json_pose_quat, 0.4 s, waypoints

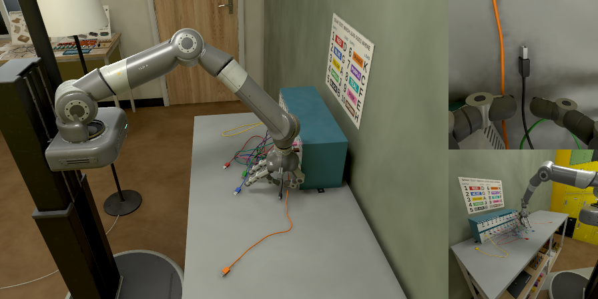R 719 6 37, 4 14 -99, -95 32 1, 13, tips 0 -19 157, 30 124 157, 0 17 160, -30 125 157. Base. Camera 510 -1015 893, 0 83 -55, 100 -4 -5
{"arm": {"position": [0.719, 0.006, 0.037], "rotation": [0.058, -0.583, 0.809, 0.046], "gripper": 0.013, "thumb": [0.000, -0.019, 0.157], "index": [0.030, 0.124, 0.157], "middle": [0.000, 0.017, 0.160], "ring": [-0.030, 0.125, 0.157]}, "base": [0.000, 0.000, 0.000]}

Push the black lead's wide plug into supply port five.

{"arm": {"position": [0.716, 0.002, 0.031], "rotation": [0.037, -0.588, 0.808, 0.024], "gripper": 0.009, "thumb": [0.000, -0.016, 0.157], "middle": [0.000, 0.014, 0.160]}}
